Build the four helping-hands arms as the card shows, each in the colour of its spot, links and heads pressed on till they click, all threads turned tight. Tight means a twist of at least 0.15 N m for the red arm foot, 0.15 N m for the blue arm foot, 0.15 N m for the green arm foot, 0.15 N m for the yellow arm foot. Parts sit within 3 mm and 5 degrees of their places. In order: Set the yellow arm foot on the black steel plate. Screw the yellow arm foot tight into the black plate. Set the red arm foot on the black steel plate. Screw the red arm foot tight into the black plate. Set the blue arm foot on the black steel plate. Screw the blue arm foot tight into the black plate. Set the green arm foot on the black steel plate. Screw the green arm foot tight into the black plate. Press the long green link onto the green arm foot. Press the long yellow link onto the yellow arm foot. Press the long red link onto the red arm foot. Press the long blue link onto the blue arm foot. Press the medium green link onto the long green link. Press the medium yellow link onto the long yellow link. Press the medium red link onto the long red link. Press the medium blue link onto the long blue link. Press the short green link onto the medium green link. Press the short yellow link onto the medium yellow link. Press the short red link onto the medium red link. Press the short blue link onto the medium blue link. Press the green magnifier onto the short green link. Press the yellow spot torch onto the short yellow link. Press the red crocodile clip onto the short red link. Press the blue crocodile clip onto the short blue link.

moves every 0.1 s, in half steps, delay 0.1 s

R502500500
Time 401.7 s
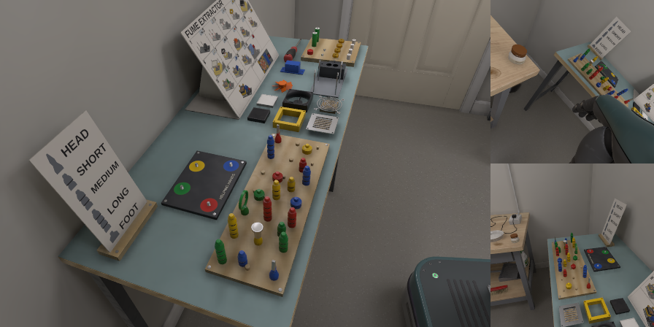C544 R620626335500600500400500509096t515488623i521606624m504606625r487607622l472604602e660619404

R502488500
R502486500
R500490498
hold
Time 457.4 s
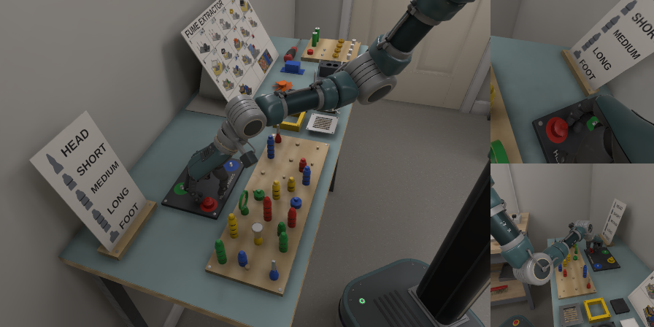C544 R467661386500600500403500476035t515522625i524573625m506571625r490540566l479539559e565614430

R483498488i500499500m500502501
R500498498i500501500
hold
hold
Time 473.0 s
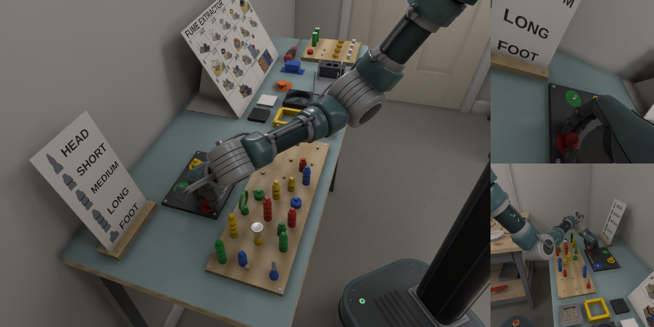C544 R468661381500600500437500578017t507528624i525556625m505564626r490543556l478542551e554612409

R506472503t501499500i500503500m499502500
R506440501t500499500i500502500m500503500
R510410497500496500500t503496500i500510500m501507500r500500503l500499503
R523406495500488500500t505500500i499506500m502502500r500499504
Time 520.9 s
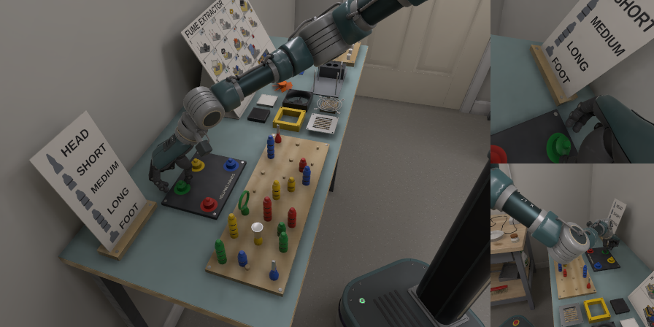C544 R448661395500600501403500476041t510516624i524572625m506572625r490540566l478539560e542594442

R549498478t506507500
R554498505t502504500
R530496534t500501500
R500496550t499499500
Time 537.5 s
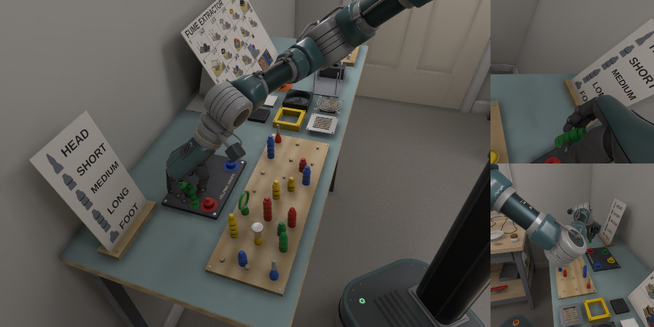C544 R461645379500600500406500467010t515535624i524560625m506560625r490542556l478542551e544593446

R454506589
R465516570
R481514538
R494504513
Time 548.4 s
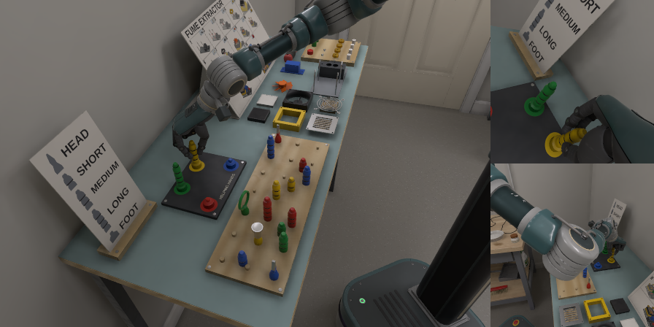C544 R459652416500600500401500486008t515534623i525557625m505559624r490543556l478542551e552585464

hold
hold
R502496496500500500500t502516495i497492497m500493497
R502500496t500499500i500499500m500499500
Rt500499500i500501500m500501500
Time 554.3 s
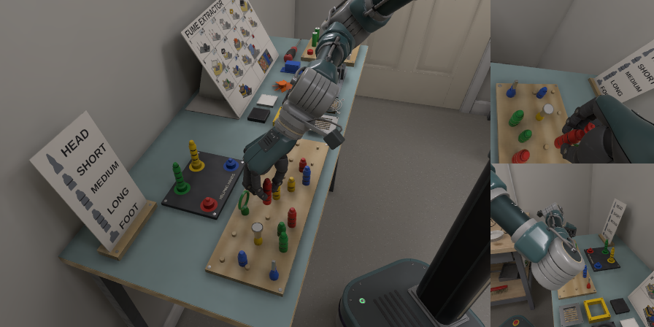C544 R503635371500600500409500458011t515532624i524558626m507559625r490542557l478541552e555591460

R407500533t502516495m499493497r500501499
R401524534i498491497
R401538534t502517494i498490496
R405542532m500493497
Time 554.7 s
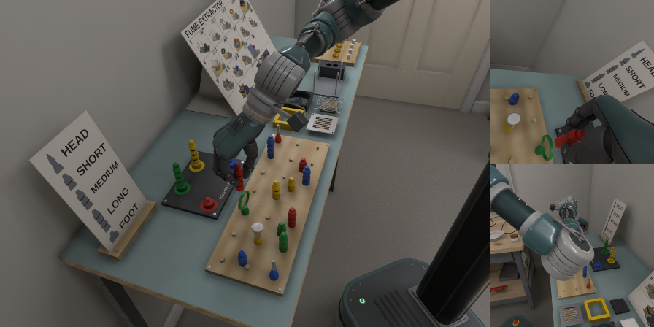C544 R484636377500600500409501458011t515533624i524558626m506559625r490543556l478542551e550589458

R426552525
R451558518
R479542509
hold
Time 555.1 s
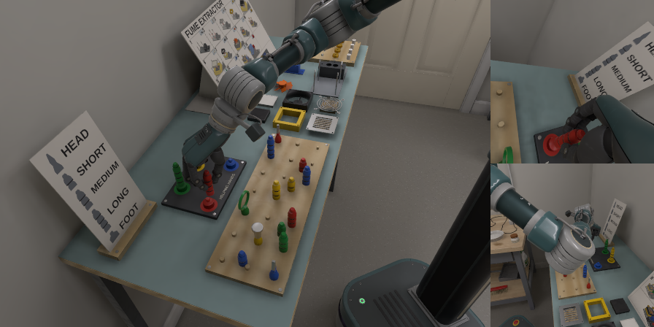C544 R470646382501600500409501458010t515533624i524558625m506559625r490543556l478542551e548590454

hold
hold
R502504496t503520493i497489496m499491496
R503510494t504529488i496484494m499487494
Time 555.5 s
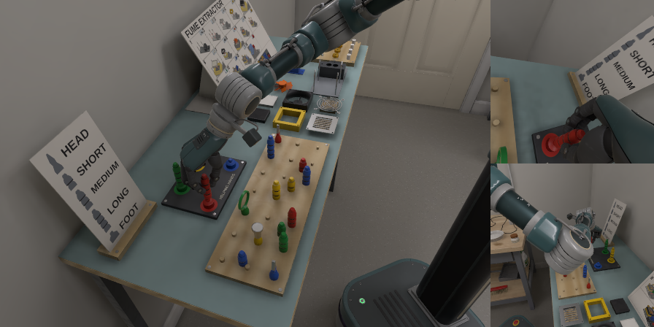C544 R470647382500600500409500458010t515533624i524558625m506559625r490543556l478542551e548591454

R502516496t505530487i497484493m499486493
R502518498t505531486i497482492m499485493
R502520498
R504524499e499502496
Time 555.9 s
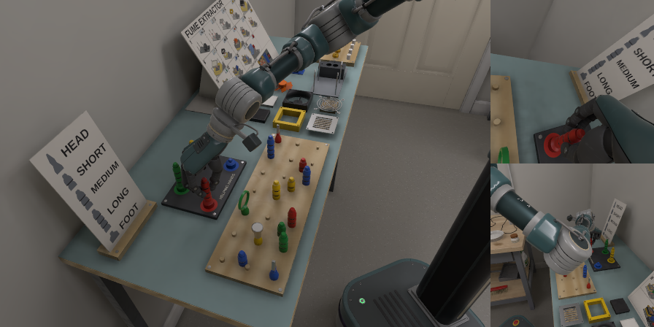C544 R470650382500600500409500458009t515534624i525558625m505558625r490543556l478542551e548592453

R504530499
R504538501
R506538499t504530487i496484494
R506534499
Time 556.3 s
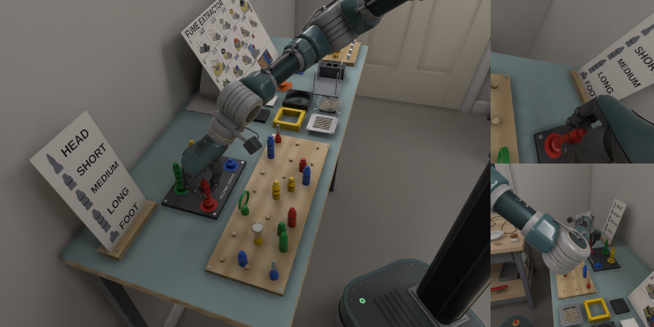C544 R469651382498600499409498458008t515534624i524557625m504556624r490543556l478542551e548592453

R506514499
R504494499
R504492499
R504492497
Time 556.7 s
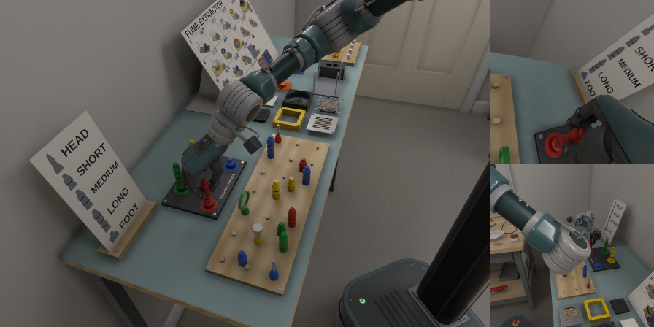C544 R470651382500600500409500458008t515534624i523558626m504557625r490543556l478542551e548591453

Rt504527489i498484494m502488494
Rt504530487i497483493m501486493
R504494497t502523491i498487495m501489494
R505498495t500508498i498495499m500496498
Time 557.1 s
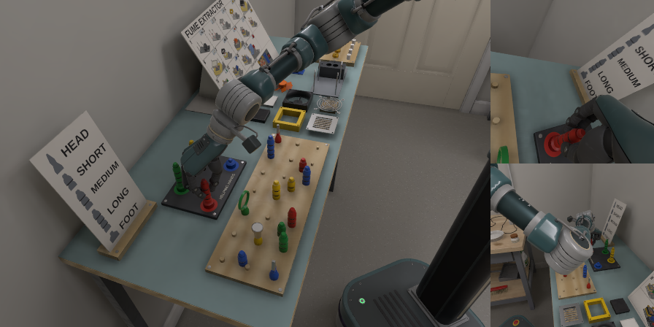C544 R470651382500600500409500458009t515534624i524559626m504557625r490543556l478542551e548591453

R502500496t500499500i499500500m499500500
Rt500499500i499501500m499501500
Rt500499500i499502500m499502500
Rt500498499i500503499m500503499
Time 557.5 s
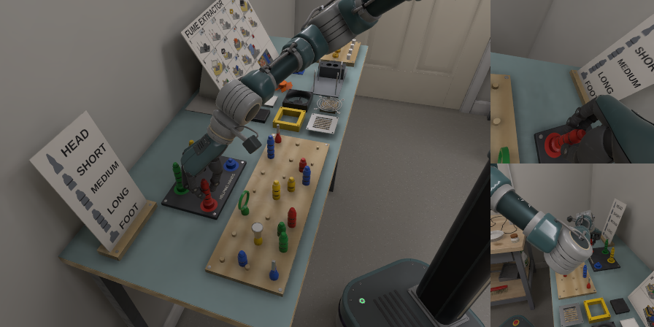C544 R470651382500600500409500458013t515532624i523560626m503558626r490543556l478542551e548591453

Rt500495499i500507499m500506499r500499502l500499501
Rt501496500i500505500m502507500r500497503
Rt501498501i500503500m502505500r500498506l501498505
Rm502501501r500499504l501499504
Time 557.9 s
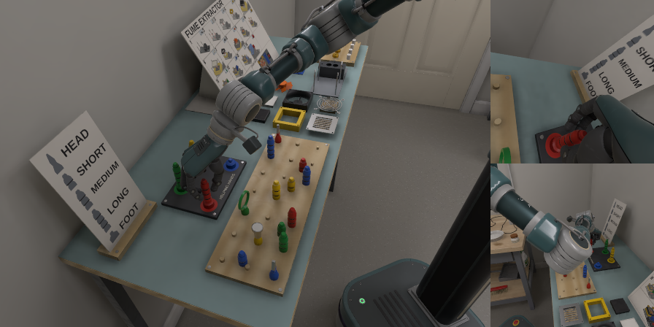C544 R470651381500600500409500458023t515528624i523566626m504565625r490540558l478541552e548591453

Rr500500503l501498504
Rm501499500r500501504l500500504
R502498502r500500504
Rr500500502l500500502
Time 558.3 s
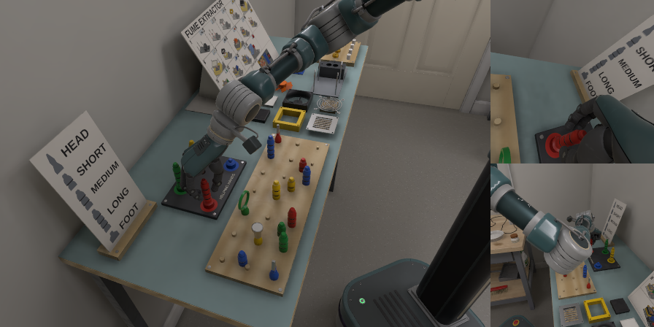C544 R470651381500600500409500458023t515528624i523566625m506565625r490540564l478539558e548591453

Rr500500502l501500501
Rr500500501
hold
Re507510495
Re520530482
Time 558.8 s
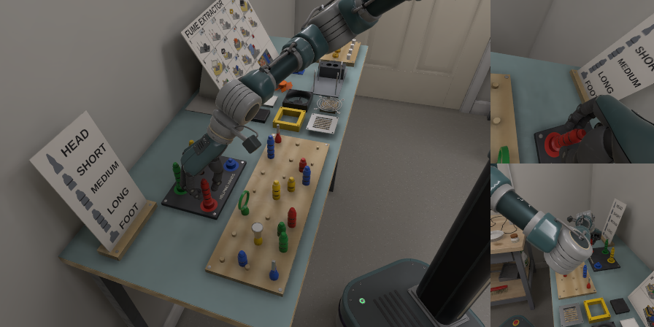C544 R470651382500600500409500458023t515528624i523566625m506565625r490540566l479539559e548592453

R504500497i501499500e532546472
Re535552462
Re536552456
Re537550450
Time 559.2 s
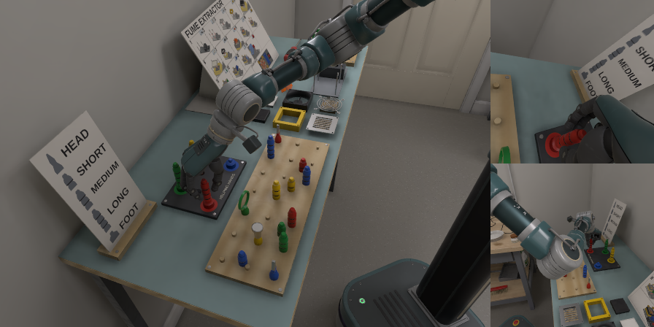C544 R470651382500600500409500458022t515528624i524565625m506565625r490540566l479539559e555602446

Re535548446
Re534546440
Re530540439
Re517524458
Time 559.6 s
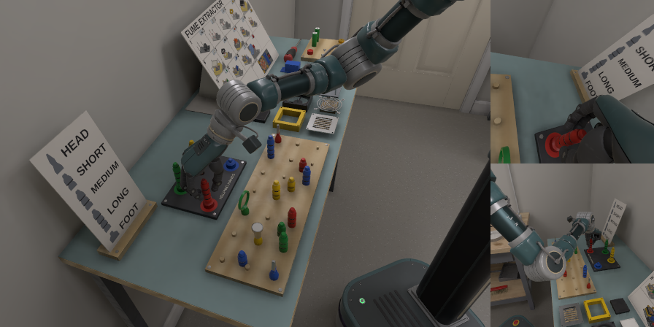C544 R470651382500600500409500458022t515528624i524565625m506565625r490540566l479539559e562611435

hold
hold
R502494500
R502468500
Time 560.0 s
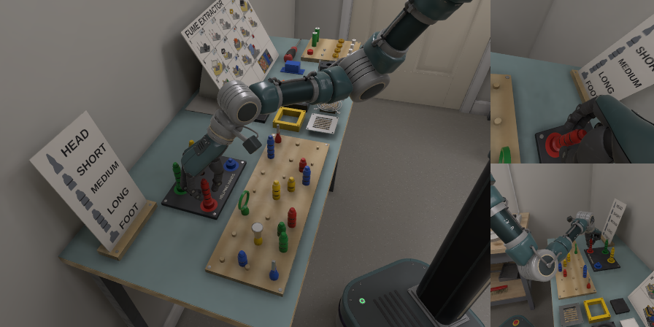C544 R470651382500600500409500458022t515528624i524565625m506565625r490540566l479539559e563612432

R504436501
R511410507500502500500
R522408517500506500500
R545438542500512500500
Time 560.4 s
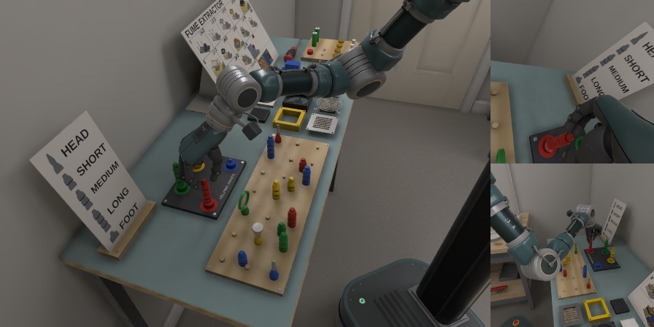C544 R471635384500600500409500459022t515528624i524565625m506565625r490540566l479539559e561610436

R567478563500518500500
R579506577500522498500
R581516577500522500500e595508542
R581520577500522500500e600504537
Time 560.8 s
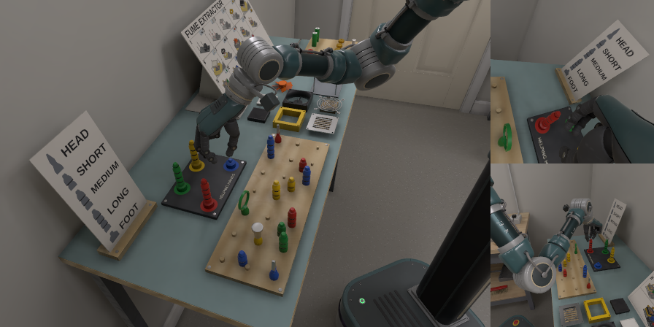C544 R483633396500600500404500471022t515528624i524565625m506565625r490540566l479539559e577611445

R579520575500522500500e603498533
R579518575500522500500
R577518574502522498500
R570516569502520498500
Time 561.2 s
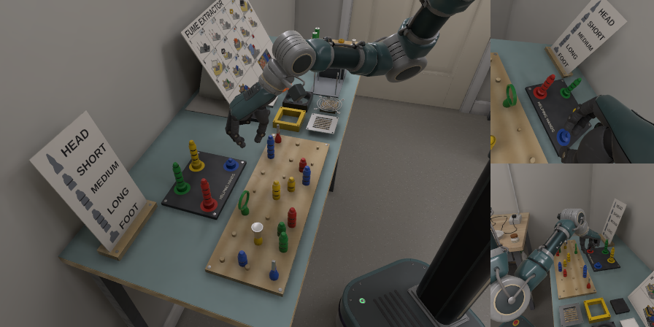C544 R499638412499600499401499486022t515528624i524565625m506565625r490540566l479539559e598610451

R559514556502516500500
R536508533500510500500
hold
R500500500
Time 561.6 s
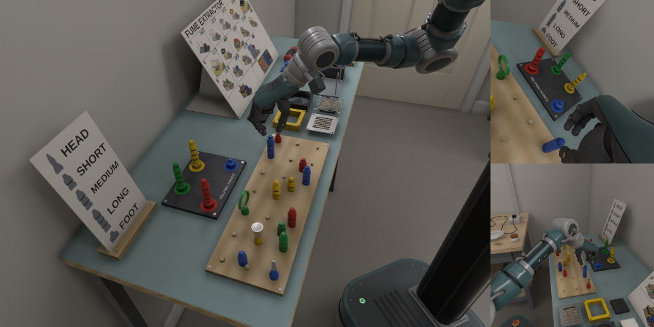C544 R509640422500600500400500496022t515528624i524565625m506565625r490540566l479539559e609608452

hold
hold
hold
R501500496
hold
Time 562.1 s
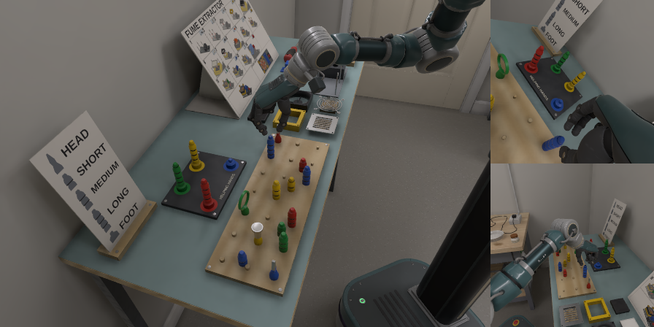C544 R509640422500600500400500496022t515528624i524565625m506565625r490540566l479539559e609608452

hold
R500500498
hold
hold
R502520498
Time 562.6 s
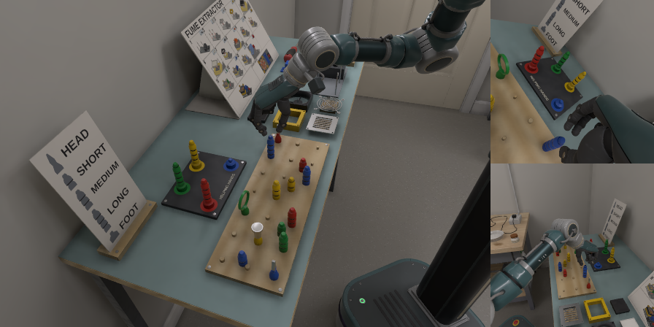C544 R509640422500600500400500496022t515528624i524565625m506565625r490540566l479539559e609608452

R502542496
R502556496
R502554498
R500546500
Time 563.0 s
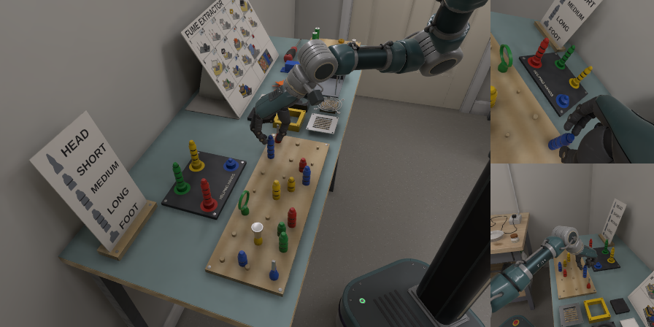C544 R509650422500600500400500496022t515528624i524565625m506565625r490540566l479539559e611609450

R500534498
R500518498
R502506498
hold
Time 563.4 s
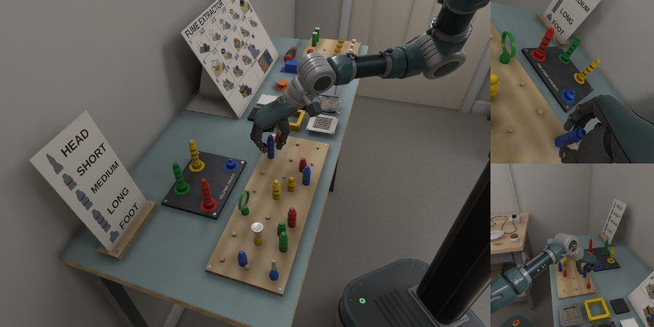C544 R509655422500600500400500496022t515528624i524565625m506565625r490540566l479539559e612610449

Rt500503500i500497500m500497500
Rt500505500i500495500m500495500
Rt500505500i500495500m500495500
Rt500505500i500495500m500495500
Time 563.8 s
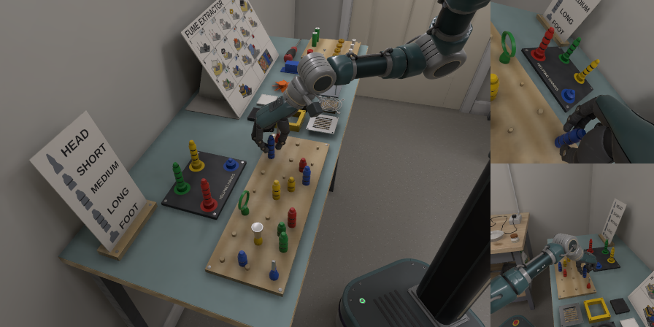C544 R509654422500600500400500496014t515532625i524561626m506561625r490540566l479539559e612610449

Rt499500500i500494500m500499500
Rt500504499i499498499m500498499
Rt501512496i498496498m500495497r500500498l500500498
Rt502518494i498494497m500493497r500500497
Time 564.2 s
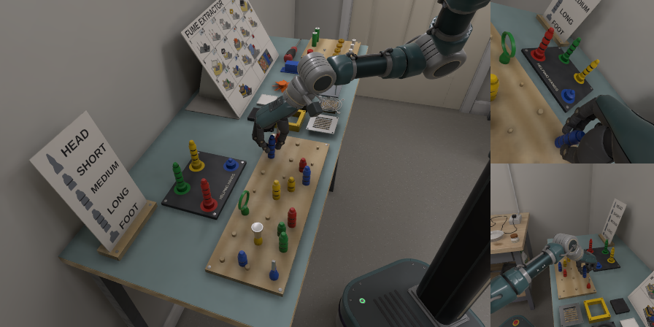C544 R509654422500600500400500496012t515533624i524559625m506560625r490540565l479539558e612610449

Rt501514496i499495498m500494498l501500497
Ri499494498r500500497
Rm499493497r500500497l501500498
Rt501513496i499493498l500500498
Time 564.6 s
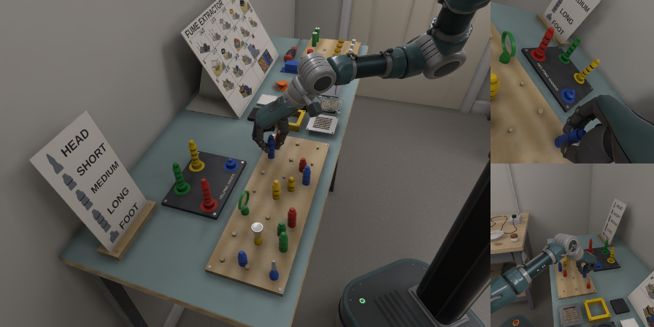C544 R509654422500600500400500496011t515534624i524559625m507560625r490540562l480539556e612610449

Rr500500497l500500498
R500496498l500500498
R494474497t502514495r500501497l500501498
R483452494l500501498
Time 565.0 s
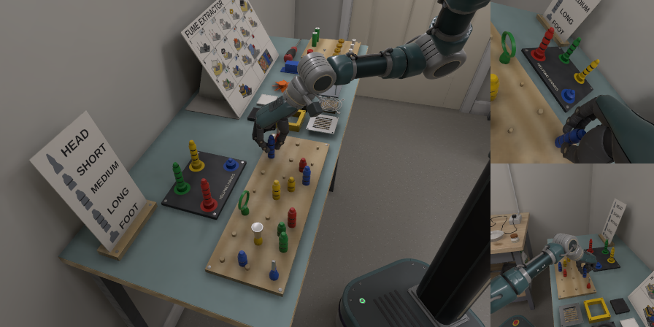C544 R508653422500600500400500496011t515534624i524559625m506560625r490540559l479540553e611610449

R453452486
R426466479r499501498l500501499
R409480474
R406490476
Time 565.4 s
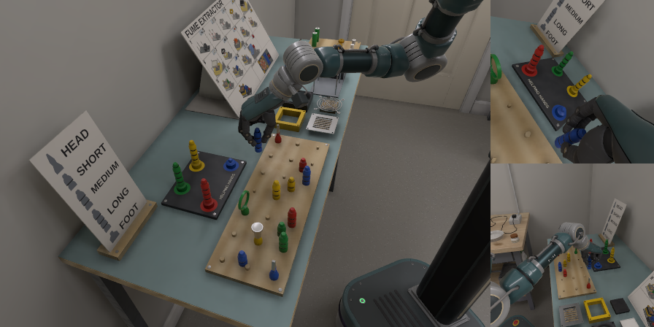C544 R495645418500600500400500496011t515534624i524559626m506560625r490541556l478541552e596612448

R420504478t501513496i498493497r500502499l500501499
R440514482t501515495i498492497m500492496
R469512490t501517494i498491497m500491496
hold
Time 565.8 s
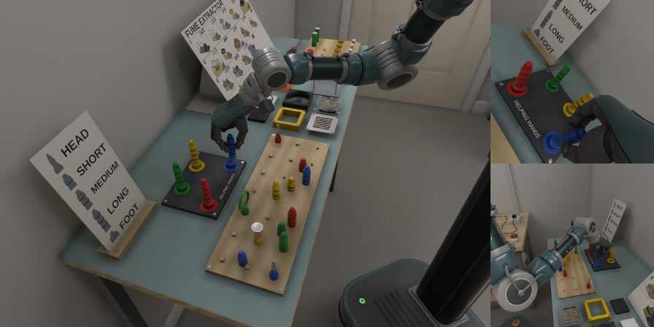C544 R482647415501600500400501496011t515534624i524559625m506560625r490543556l478542551e583613444

hold
hold
hold
hold
R500504500t503525490i498487495m499488494
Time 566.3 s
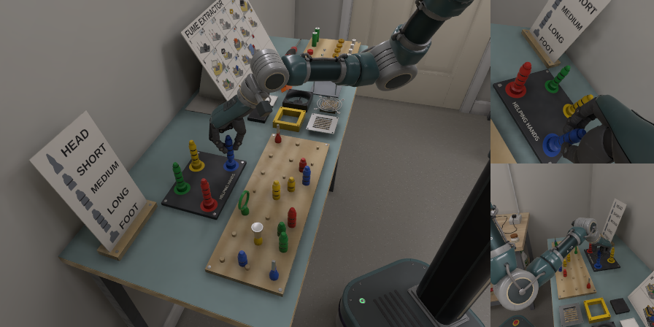C544 R482647415500600500400500496010t515534624i524559625m506560625r490543556l478542551e583613444

R500508500t503529487i497485494m499485493
R500514498t504530487i497484494
R502516498m499484493
R502520498t502523491i498488495m500488494
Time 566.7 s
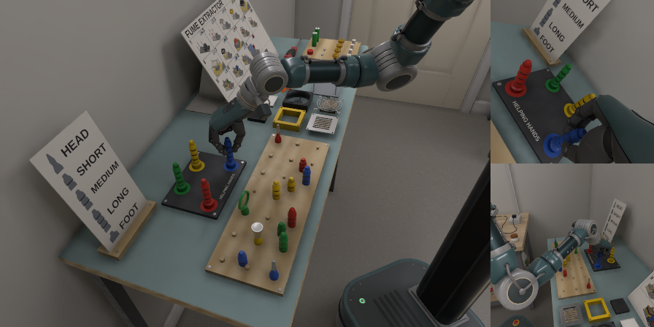C544 R482650415500600500400500496009t515535624i524558625m505560625r490543556l478542551e583614443

R502522498t502521492i498489496m500489495
R504528499t502523491m500488494
R504538499t503526489i497488495m499487494
R504538499t504529487i496487494m500486493
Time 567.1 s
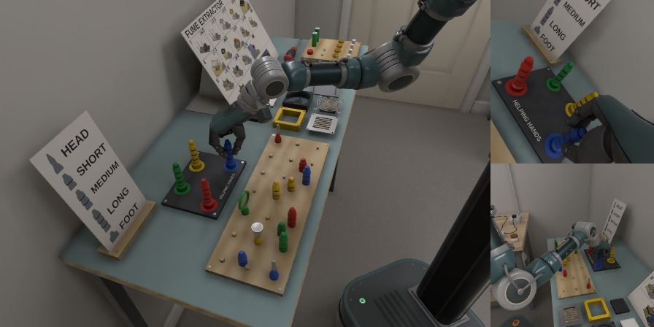C544 R482652415498600500400498496008t515535624i525557625m505559624r490543556l478542551e584614443

R504532501t504530486i496486494m500485493
R504510501
R504490501
R502488500
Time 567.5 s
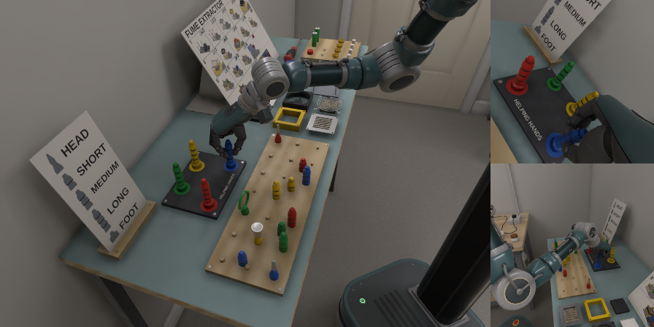C544 R482652415500600500400500496009t515535623i524557625m505560625r490543556l478542551e584614443

R502488498
hold
hold
R502494500t502516495i499492498m500492497
R502500500t500499500i500499500m500499500
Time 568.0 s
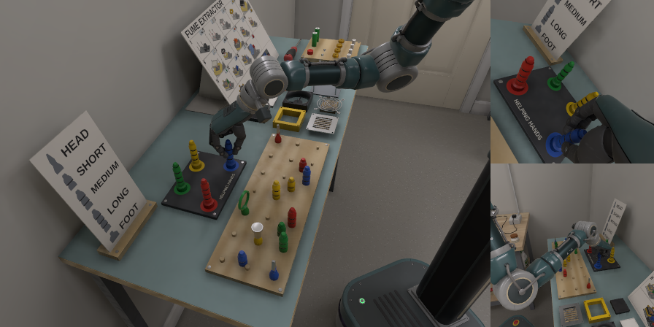C544 R482651415500600500400500496009t515535624i524558625m505560625r490543556l478542551e584614443

Ri500501500m500501500
R502496500t500499500i499502500m500502500
R502468498t500499499i499502499m500502499
R504434497t500498500i500502500m500503500
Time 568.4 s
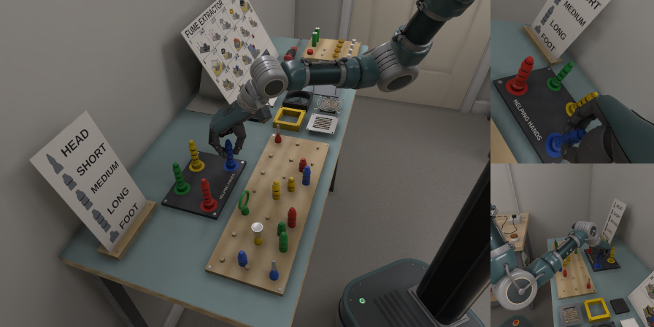C544 R482649415500600500400500496015t515532624i524561626m505562625r490543556l478542551e583613443

R510408485t500496499i500503499m500503500
R518408466500496500500t500497500i500503500
R530442435500492500500i500503500r500499502l500499501
R542482409500488500500m501501500r500498506l501498505
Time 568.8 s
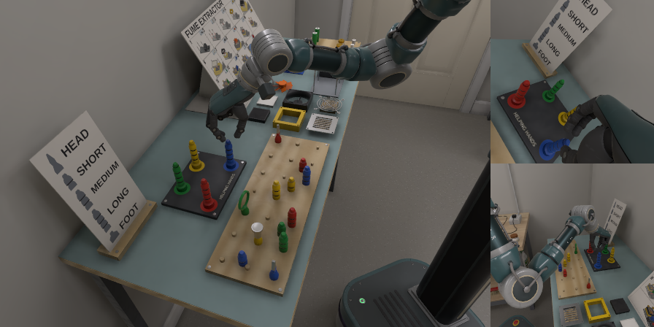C544 R485633409499600500400499493021t515528623i524564625m505565625r490543556l478542551e580613444

R552510394500486498500t500500501r500498504l500498504
R552514392500486498500i500501500r500498506l501498506
R552516394500486500500r500499505
R550516393500486500500l501500504
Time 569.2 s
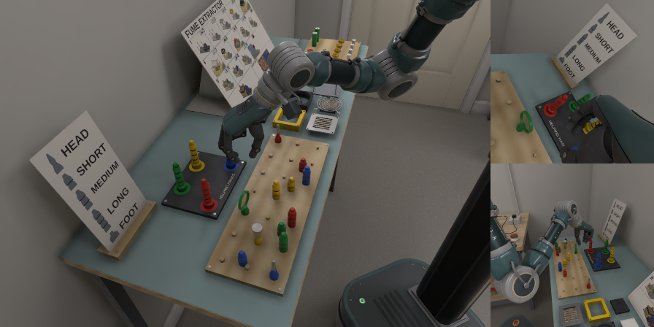C544 R495635387500600500401500484022t515528624i524565625m506566625r490540563l479539557e582617435

R550516393500486500500l500500502
R550516393500486500500r500500501
R552518396500486500500r500500501
R549518397500486500500
